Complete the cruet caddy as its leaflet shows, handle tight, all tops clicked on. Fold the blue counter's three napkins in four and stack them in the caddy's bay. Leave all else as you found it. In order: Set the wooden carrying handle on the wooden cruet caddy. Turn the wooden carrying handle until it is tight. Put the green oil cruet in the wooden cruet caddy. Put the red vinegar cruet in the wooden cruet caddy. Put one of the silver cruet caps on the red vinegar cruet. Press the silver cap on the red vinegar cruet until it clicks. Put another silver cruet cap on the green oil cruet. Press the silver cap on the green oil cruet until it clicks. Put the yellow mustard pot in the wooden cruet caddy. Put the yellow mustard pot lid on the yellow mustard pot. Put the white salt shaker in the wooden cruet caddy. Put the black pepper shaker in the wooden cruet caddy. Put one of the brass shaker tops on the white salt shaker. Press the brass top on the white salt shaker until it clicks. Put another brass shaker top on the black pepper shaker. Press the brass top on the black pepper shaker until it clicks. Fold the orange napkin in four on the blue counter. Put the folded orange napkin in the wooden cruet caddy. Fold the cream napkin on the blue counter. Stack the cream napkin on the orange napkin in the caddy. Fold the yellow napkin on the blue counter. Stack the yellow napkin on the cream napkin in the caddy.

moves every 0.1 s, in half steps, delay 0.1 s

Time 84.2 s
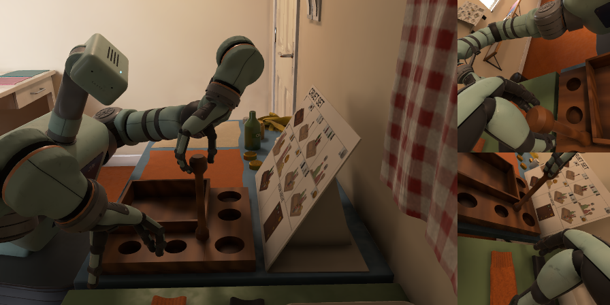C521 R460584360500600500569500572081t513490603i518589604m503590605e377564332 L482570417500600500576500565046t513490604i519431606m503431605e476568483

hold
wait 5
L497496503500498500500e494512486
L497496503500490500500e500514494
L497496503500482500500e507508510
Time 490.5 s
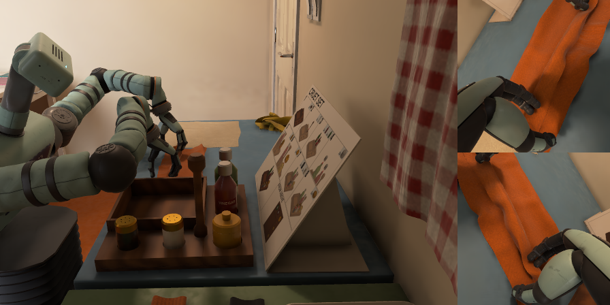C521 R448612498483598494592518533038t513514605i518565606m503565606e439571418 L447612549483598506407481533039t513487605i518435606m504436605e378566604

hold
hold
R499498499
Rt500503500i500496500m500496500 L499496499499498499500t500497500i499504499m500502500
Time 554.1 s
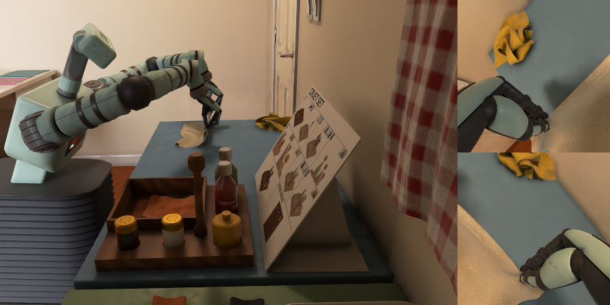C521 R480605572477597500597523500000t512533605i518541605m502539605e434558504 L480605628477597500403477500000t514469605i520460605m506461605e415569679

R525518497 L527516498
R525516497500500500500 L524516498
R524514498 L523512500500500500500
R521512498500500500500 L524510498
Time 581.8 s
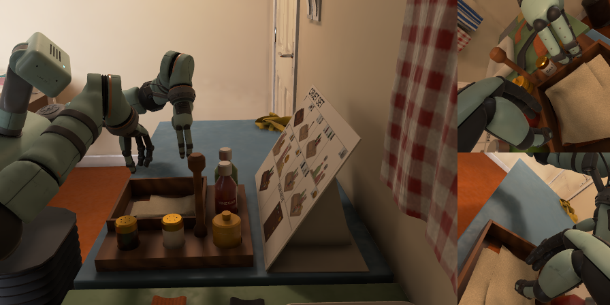C521 R446582443500600500534500594024t513521604i518557605m503558605e413568360 L469582463500600500474500597024t513479604i518442605m503443605e436568546

B504510500
B507518500
B509525500
B511532500
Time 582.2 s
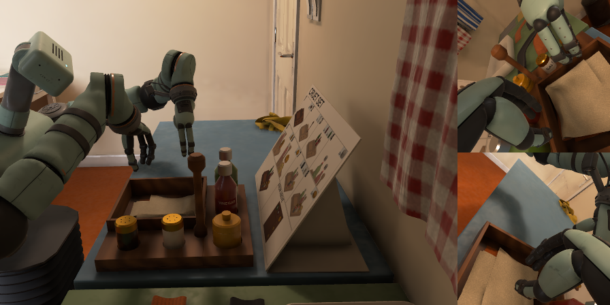C521 R449582448500600501534500594024t513521604i518557605m503558605e416568367 L471582468500600500474500597024t513479604i518442605m503443605e439568553

B513539501
B516545501
B518549500
B519554500
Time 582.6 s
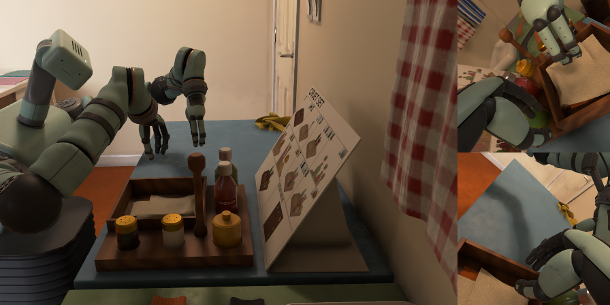C521 R455582466500600500534500594024t513521604i518557605m503558605e423568386 L477582487500600500474500597024t513479604i518442605m503443605e445568573

B520558501
B521561501
B523564501
B523565501
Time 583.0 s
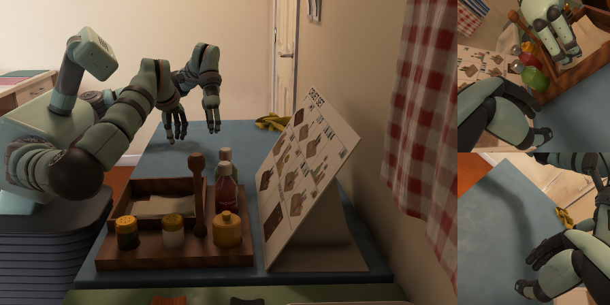C521 R464582493500600500534500594024t513521604i518557605m503558605e432568414 L486582513500600500474500596024t513479604i518442605m503443605e455568600

B523566500
B523565500
B523564501
B522563501
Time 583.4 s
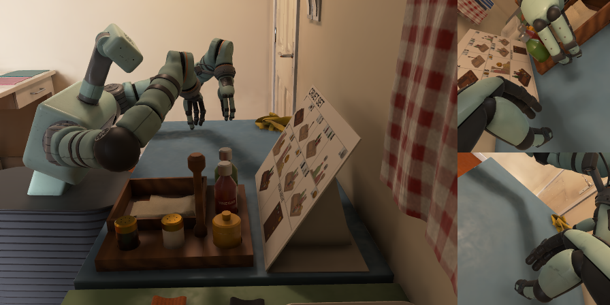C521 R474582522500600500534500594024t513521604i518557605m503558605e442568443 L497582543500600500474500596024t513479604i518442605m503443605e464568629

B521560501
B520556501
B519552500
R497498497 B517547500
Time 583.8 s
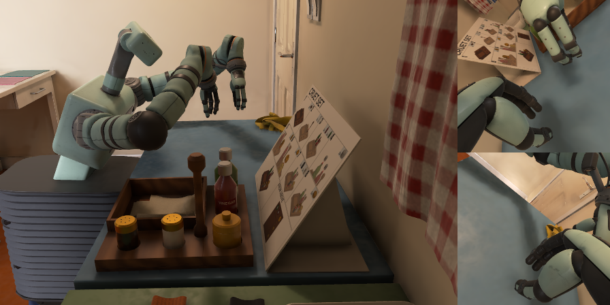C521 R483582549500600500533500594024t513521604i518557605m503558605e451568468 L506582570500600500473500596024t513479604i518442605m503443605e473568655

B514542500
B512536501
B510529501
B508521500
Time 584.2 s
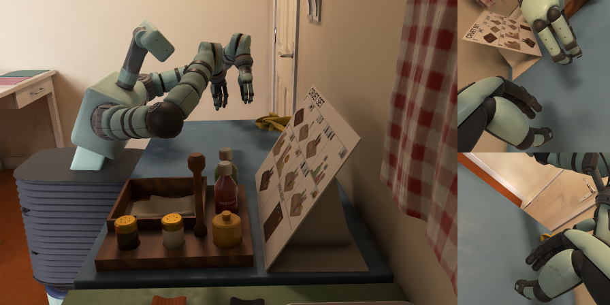C521 R489582568500600500533500594024t513521604i518557605m503558605e457568485 L512582588500600500473500596024t513479604i518442605m503443605e478568671

B505514500
B503507500
hold
hold
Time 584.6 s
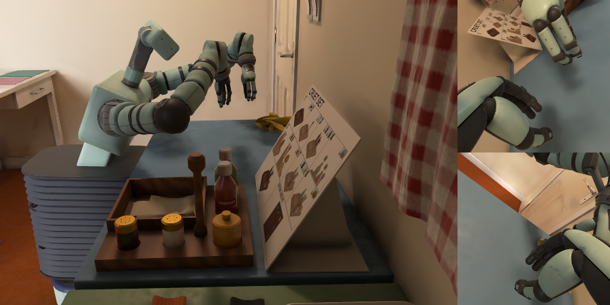C521 R491582573500600500533500594024t513521604i518557605m503558605e458568489 L514582593500600500473500596024t513479604i518442605m503443605e480568675

hold
L499498501
hold
hold
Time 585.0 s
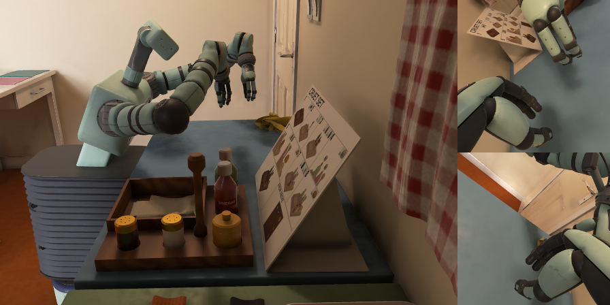C521 R491582572500600500533500594024t513521604i518557605m503558605e458568489 L514582592500600500473500596024t513479604i518442605m503443605e480568675

hold
R509498506500498497500t500498500i500502500m500502500 L503498508500496500500t500502500i500498500m500498500
R521500510499498496500 L507498518500490500500
R537500517499496493500m500501500 L515500531500486500500
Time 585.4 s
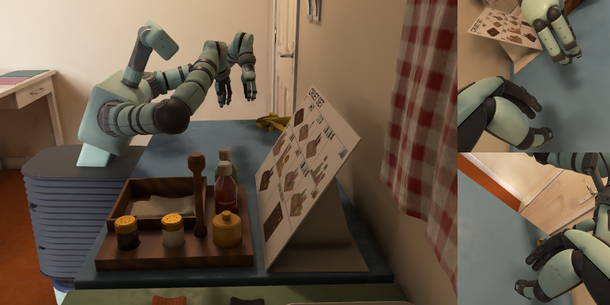C521 R493583573501600500533499595026t513520604i518558605m503559605e460569490 L514583594500600500471500596026t513480604i518442605m503442605e480568676

R553500523498494490500 L523500542499480499500
R567504529498492487500 L530502552499474499500
R577504530498492484500 L533502558500470500500
R581504532498492482500 L535502562500468500500
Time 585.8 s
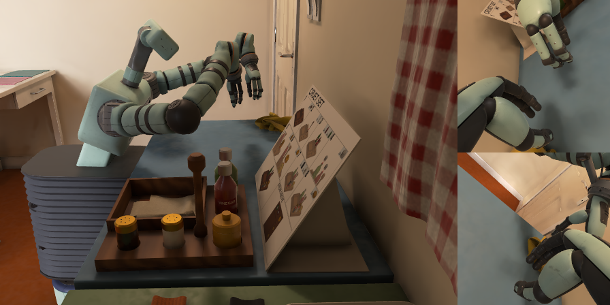C521 R506584578508600499528498596028t513519604i518559605m503560605e469572499 L520584603500600499455501589028t513481604i518440605m503441605e477568684

R582504533498492482500 L536502563499468499500
R582504533498492482500 L536502563499468499500
R582504533498490482500 L536502560501466499500
R582504533498490482500 L536506560501468499500
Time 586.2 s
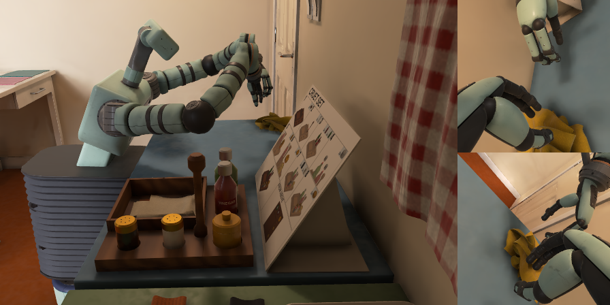C521 R526585585520598499521497598028t513519604i518559605m503559605e477575511 L529585617500600499434501575028t513481604i518440605m503441605e474568692

R582504533498492482500 L536510558500470500500
R581506532500492483500 L536518552500470500500
R577512530500492483500 L534528545501470499500
R568524527500494486500 L532538536500474497500
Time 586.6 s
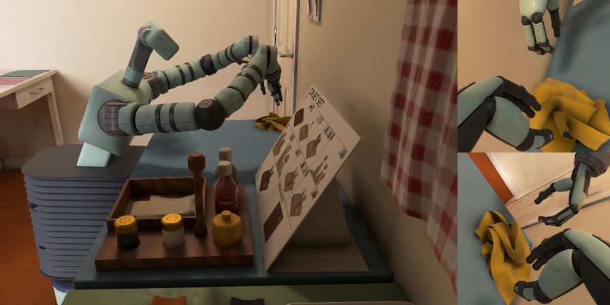C521 R545587592531595500513495599028t513519604i518559605m503559605e482578526 L537589629501600499418501558028t513481604i518440605m503441605e472570696

R555532523498496490500 L530544529500476497500
R544538521499498493500 L529548525500478500500
R534540517500500494500 L527548521500480500500
R527538512 L523540517501484499500
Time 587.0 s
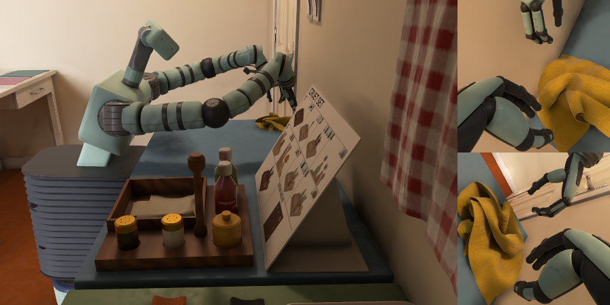C521 R557596598536593500510496599028t513519604i518559605m503559605e484581537 L545600636501600499409501542028t513481604i518440605m503441605e472575698

R520534511 L517532514501486499500
R511526508 L511524508500490500500
R504516504 L506514506500494500500
R500506500 L501504501
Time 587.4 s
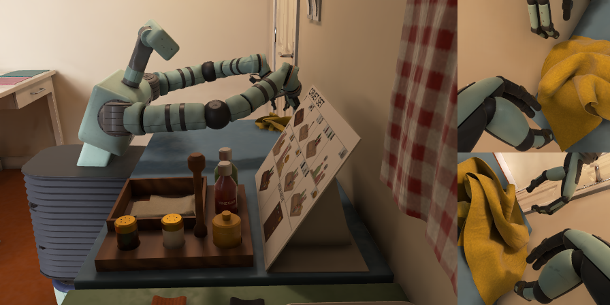C521 R562603600537593501510495599028t513519604i518559605m503559605e485583541 L549607639501600499406501533028t513481604i518440605m503441605e473577698

hold
hold
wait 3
R496496496 L497496497
hold
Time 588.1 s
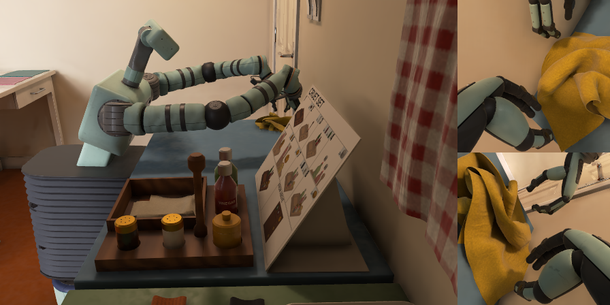C521 R562604600538593500510495599028t513519604i518559605m503559605e485583541 L549608639501600499406502533028t513481604i518440605m503441605e473578697

R494496497 L497496497
hold
hold
R499506499
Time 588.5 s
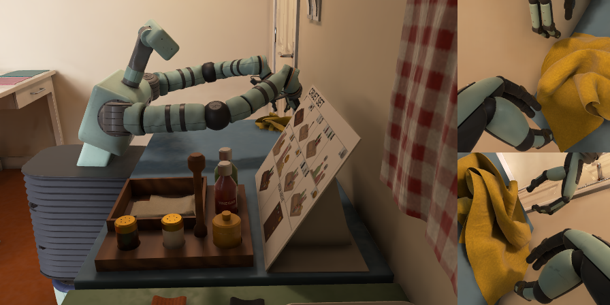C521 R562604600538593500510495599028t513519604i518559605m503559605e485583541 L549608639501600499406502533028t513481604i518440605m503441605e473578697

R503516497 L497498500
R504526499 L497508497
R501530499 L496518493
R500530497 L497524492
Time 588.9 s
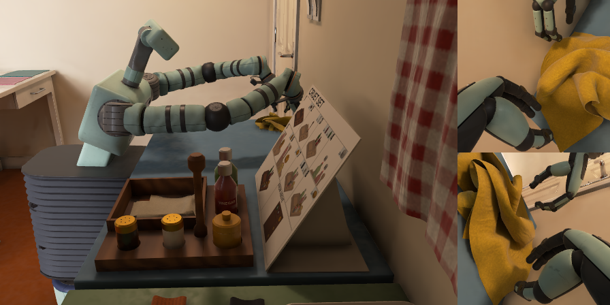C521 R563609600537593501510495599028t513519604i518559605m503559605e485586542 L549609639501600499406502533028t513481604i518440605m503441605e473579697

R497524497 L497524492
R496518499 L496518496
R496514499 L496512499
R496510499 L497508500
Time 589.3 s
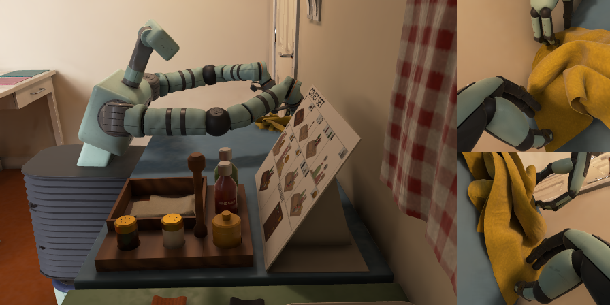C521 R564614600537593501510495599028t513519604i518559605m503559605e485589542 L549614637501600499406502533028t513481604i518440605m503441605e473581697

R496506499 L499508499
R496502499
hold
hold
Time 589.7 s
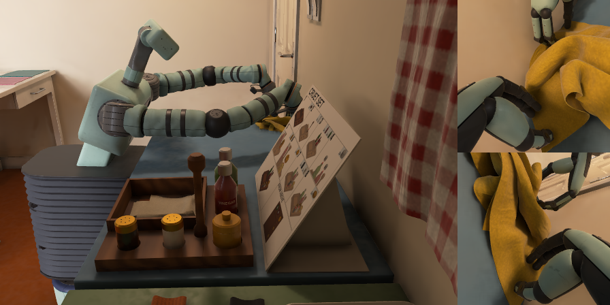C521 R564616600538593501510495599028t512519604i518559605m503559605e485590542 L549616637501600499406502533028t512481604i518440605m503441605e473582697

Rt500502500i500498500m500498500 Lt500498500i500502500m500503500
Rt500504500i500496500m500495500 Lt500495500i500504500m500505500
Li500504500
Rt500504500i500496500m500495500 Li500504500m500505500
Rt500503500i500495500m500495500 Lt500497500i500504500m500505500
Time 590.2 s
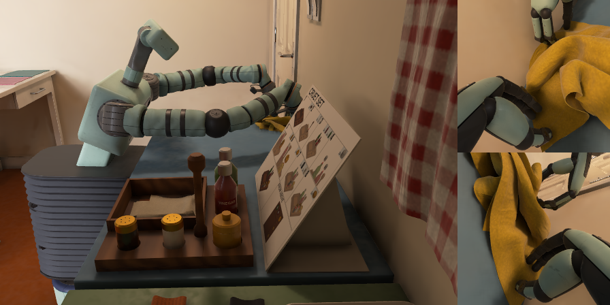C521 R564616600538593501510495599021t513522604i517557605m503555605e485590542 L549616637501600499406501533021t512478604i518444605m503445605e473582697

Rt500503500m500495500 Lt500497500i500504500m500505500
Rt500503500i500495500m500495500 Lt500497500i500504500m500505500
Rt500503500i500494500m500495500 Lt500496500i500505500m500505500
Rt500503500m500495500 Lm500505500
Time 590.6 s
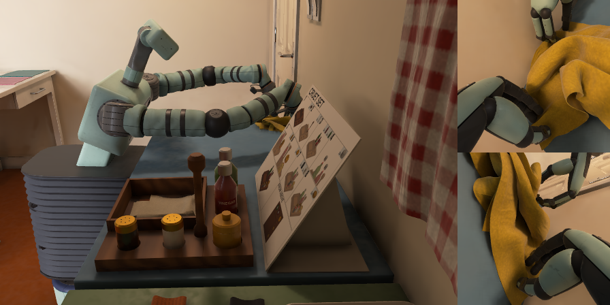C521 R563616600538593501510495599014t513526604i517554606m503550605e485590542 L549616637501600499406501533013t512475604i518448605m503451605e473582697

Rt500503500i501493499m500495500 Lt500496500i500505500m500505500
Rt500503500i501493499m500495500 Lt500496500i500505500m500505500
Rt500503501i500493500m500495500 Lt500496500i500505500m500505500
Rt500504500m500495500 Lt500496500i500505500m500505500
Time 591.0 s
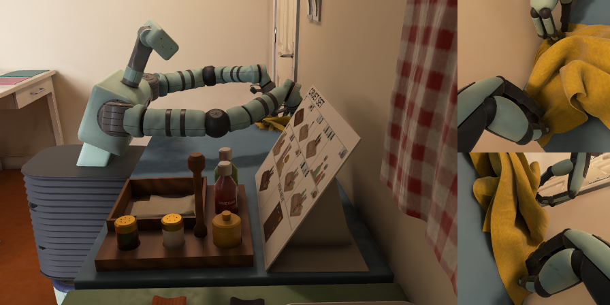C521 R564616600538593501510495599004t513529604i518548605m503544605e485590542 L549616637501600499406502533003t512471604i518454605m503457605e473582697

Rt500504500i500494499m500495500 Lt500495500i500505499m500505500
Rt500506500i500492498 Li500506499
Lt501496500i500504499m500501500
Rt500506500 Lt501489497i499506498m501504498
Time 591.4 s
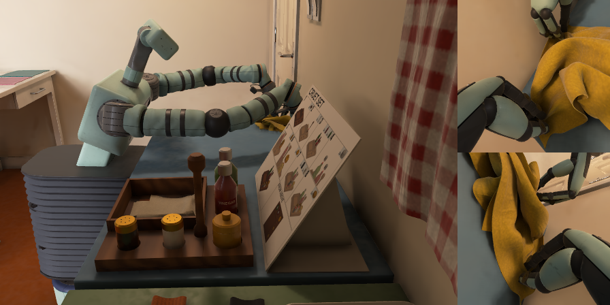C521 R563616600538593501510495599000t513532605i518543606m503540606e485590542 L549616637502600499406502533000t512471605i518458605m503460606e473582697

Rt500506499i500497499m500497499 Lt502481493i498511495m501507496
Rt501513496i499492497m501495497 Lt503476490i498515493m501509495
Rt502520492i498487495m501492496
Rt502525489i498484493m501491495
